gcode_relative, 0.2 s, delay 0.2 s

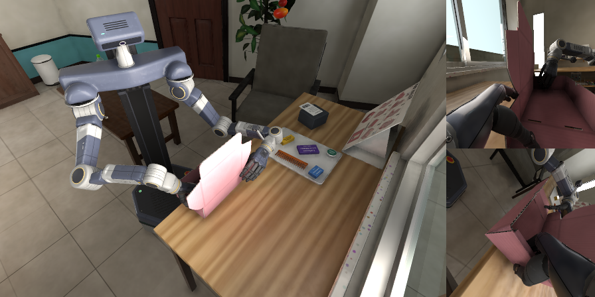R 558 57 802, 44 1 -90, -38 91 -17, 4, tips 16 37 122, 21 56 124, 4 56 124, -13 55 121, -27 58 109. L 500 324 819, -4 -74 -67, -75 46 -47, 96, tips 20 15 121, 21 -99 126, 4 -106 125, -13 -107 121, -28 -104 102. Base. Camera 1073 -36 1621, -65 30 -70, 44 90 -2

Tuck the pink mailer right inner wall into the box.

T1 G91 G1 X-0.2 Y-0.8 Z-0.8 A1.6 B0.4 C0.0 S0.0
T1 M100 (middle) 0.4 -0.3 1.0
